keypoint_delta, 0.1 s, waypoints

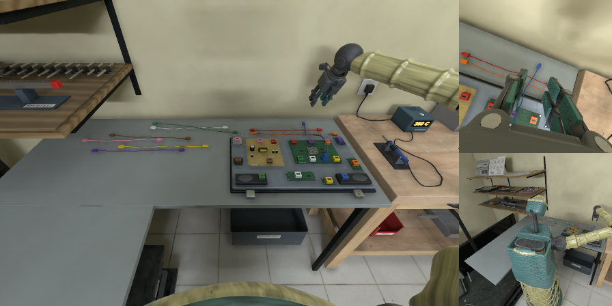R 396 429 824, -3 90 44, 100 0 8, 40. Base. Head -12 42. Camera 1486, 0 67 74, 100 0 0

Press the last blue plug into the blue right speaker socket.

R481579498540454577539455546 B500500500 E501500
